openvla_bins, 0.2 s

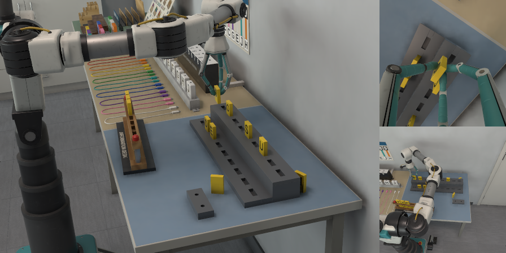R 101 -122 1887, 7 91 42, 96 -17 21, 8, tips 0 -16 199, 4 5 199, -7 5 198. Base. Camera 813, -6 -91 -42

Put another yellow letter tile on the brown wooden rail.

94 133 108 128 130 130 0 128 131 127 124 125 126 132 126 127 128 128 128
